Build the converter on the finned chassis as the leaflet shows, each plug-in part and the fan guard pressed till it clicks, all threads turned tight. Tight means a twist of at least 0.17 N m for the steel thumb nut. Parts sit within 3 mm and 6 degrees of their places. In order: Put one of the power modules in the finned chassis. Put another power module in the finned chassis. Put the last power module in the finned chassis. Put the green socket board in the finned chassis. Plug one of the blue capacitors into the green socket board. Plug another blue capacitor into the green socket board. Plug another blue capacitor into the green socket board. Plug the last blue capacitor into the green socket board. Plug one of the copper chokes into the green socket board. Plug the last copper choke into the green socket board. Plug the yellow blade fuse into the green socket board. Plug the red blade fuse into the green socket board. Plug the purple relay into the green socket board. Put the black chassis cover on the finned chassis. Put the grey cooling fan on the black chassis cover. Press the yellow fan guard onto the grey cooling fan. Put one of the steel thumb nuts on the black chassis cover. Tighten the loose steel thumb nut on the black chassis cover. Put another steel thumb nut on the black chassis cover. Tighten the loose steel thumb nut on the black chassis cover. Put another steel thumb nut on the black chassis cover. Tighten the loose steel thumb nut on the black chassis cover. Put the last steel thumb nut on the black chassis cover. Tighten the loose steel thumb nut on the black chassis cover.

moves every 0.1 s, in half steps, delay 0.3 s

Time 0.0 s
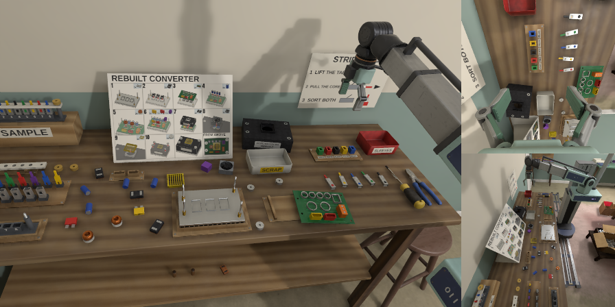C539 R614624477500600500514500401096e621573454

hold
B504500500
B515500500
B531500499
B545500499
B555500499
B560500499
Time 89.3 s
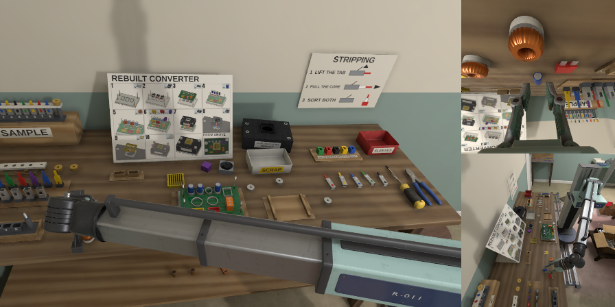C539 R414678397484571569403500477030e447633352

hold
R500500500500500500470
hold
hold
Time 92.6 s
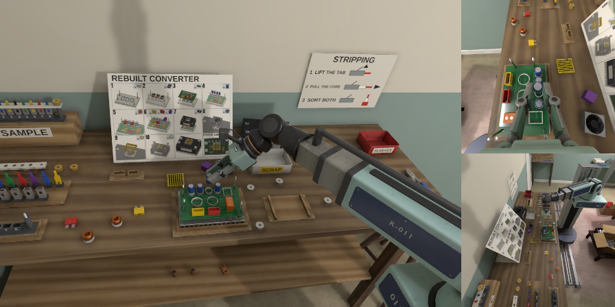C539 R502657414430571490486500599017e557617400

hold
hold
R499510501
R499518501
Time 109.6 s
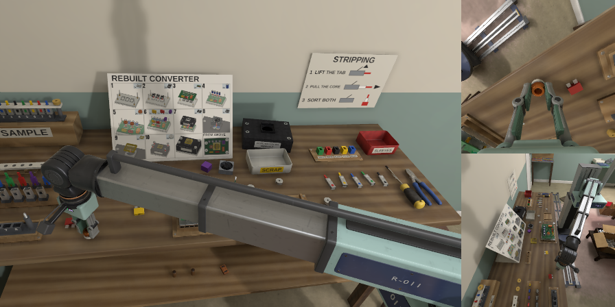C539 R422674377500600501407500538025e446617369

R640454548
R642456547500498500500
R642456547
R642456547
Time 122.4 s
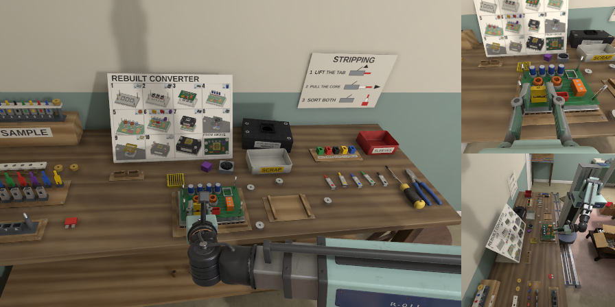C539 R493663389489535593599500512028e523637331

R500512500
R500514500
R500516500
R500518500
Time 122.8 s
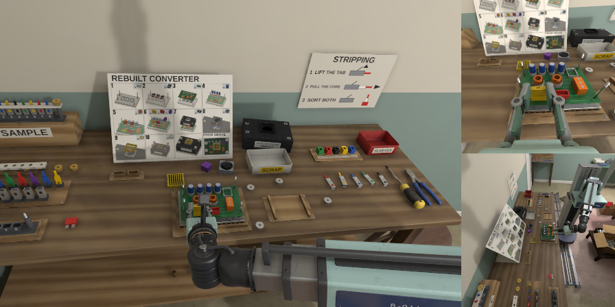C539 R493665389489535593599500512028e523639331

R500520500
hold
hold
hold
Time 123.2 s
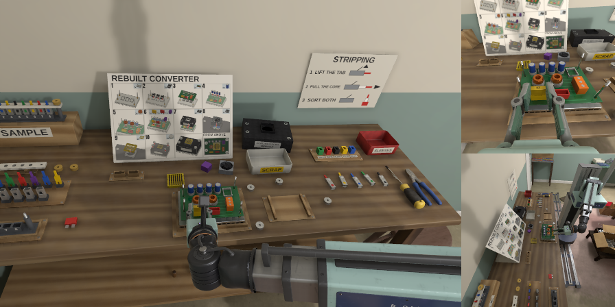C539 R493666389488534593599500512028e523640331

R499500501
R499490501
R500488500
hold
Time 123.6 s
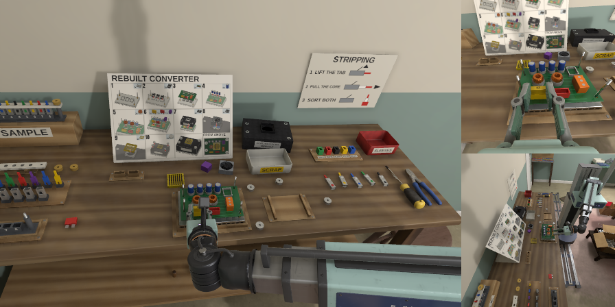C539 R493666389488533594599500512028e523640330

hold
hold
R500498500
hold
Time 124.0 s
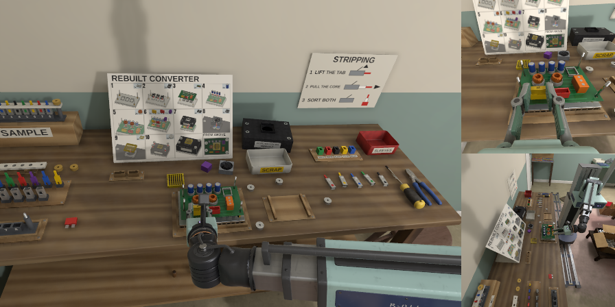C539 R493665389489536593599500512028e523638331

hold
R500504500
R500510500503500500510
R500510500501500501506
hold
R500504500500500500500
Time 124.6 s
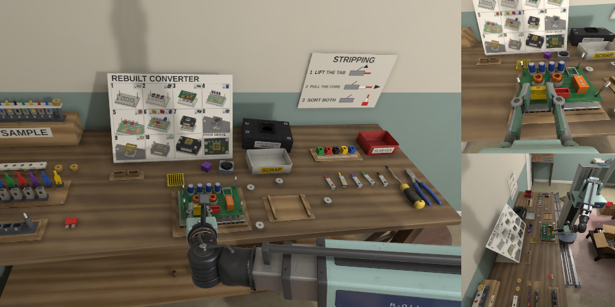C539 R493665389489536593599500512028e523638331

R500498500
R500476500
R496452498497500500500
R476428501490502501500
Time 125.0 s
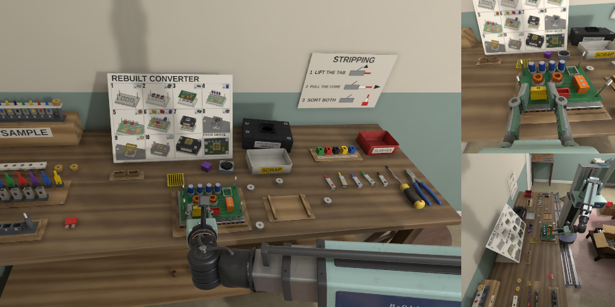C539 R493666389488535593599501512034e523639331

R449422502477506502500
R412450507460510502500
R382486507446510502503
R364514508438510501500
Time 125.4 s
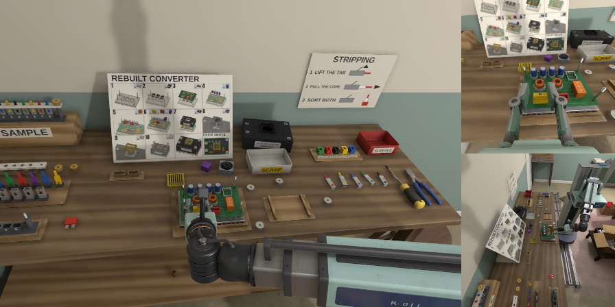C539 R491659389489538592599501512034e523634331

R356528508434508500504
R354532507431506497500
R353532505428504494500
R353532505427502493500
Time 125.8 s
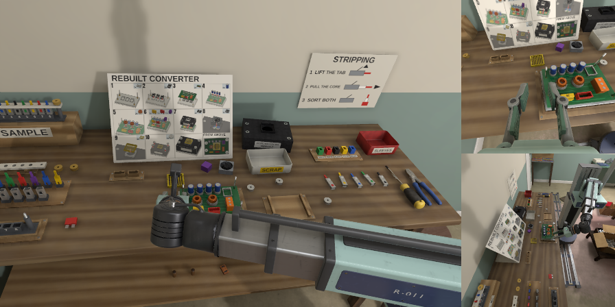C539 R474656390494561579600504505038e505620338

R353530505424498493500
R353530505424494493500
R353530505424492493503
R353530505424488493500
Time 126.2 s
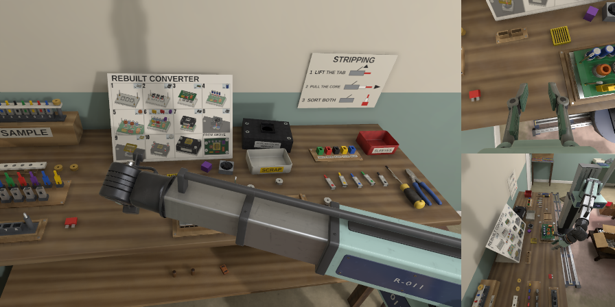C539 R451662391498586550600502501038e480613353

R354530504422486491500
R356530505422482491500
R361530505427480493500
R385530505439482494500
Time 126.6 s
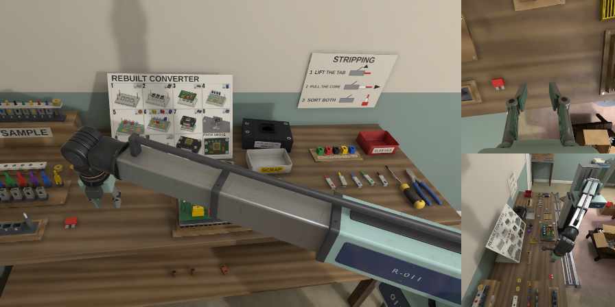C539 R428666392501599512600499505041e455610373

R414530502455486496500
R450524500473492498500
R476514501486496500500
hold
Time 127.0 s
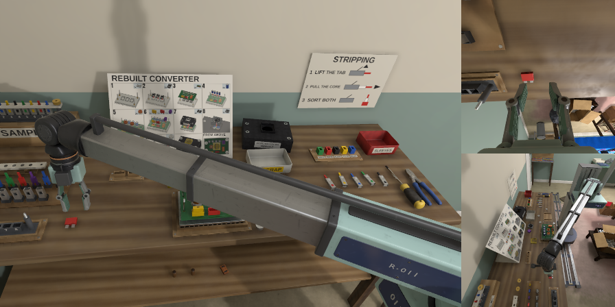C539 R410670392505597478599498515041e430614395

hold
hold
R500520500
R500540500500502500500
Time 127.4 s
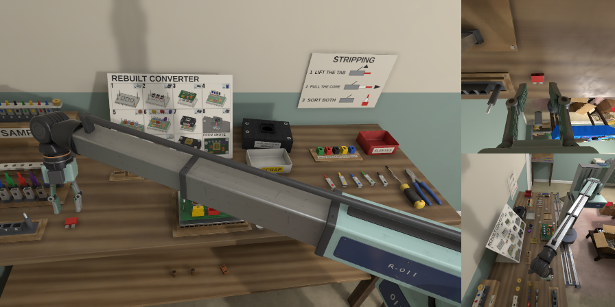C539 R403673393507594467598499518041e422618401

R499552501
R497552500499502501500
R500536500
R500522500
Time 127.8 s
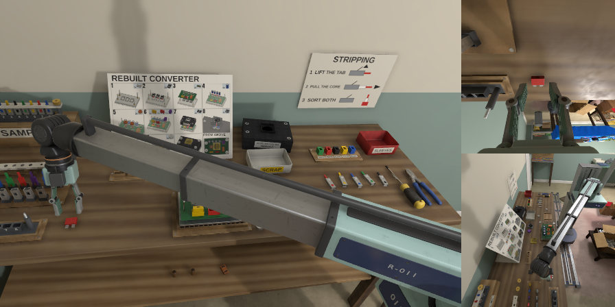C539 R403676393507594467598499518041e422621401

hold
hold
R500500500500500500460
hold
